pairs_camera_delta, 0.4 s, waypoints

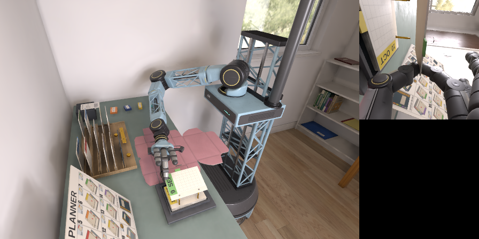R -56 225 774, 16 64 -75, 9 -77 -63, 0, tips 0 -10 175, 30 94 176, 0 9 178, -30 96 176. Base. Camera 717, 3 -84 -55

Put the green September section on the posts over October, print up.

position x=+1 y=+7 z=+4 rotation rx=+0.0 ry=-0.4 rz=-0.3 thumb thumb_x=+0 thumb_y=+18 thumb_z=-9 index index_x=+0 index_y=+0 index_z=+0 middle middle_x=+0 middle_y=-30 middle_z=-16 ring ring_x=+0 ring_y=+0 ring_z=+0
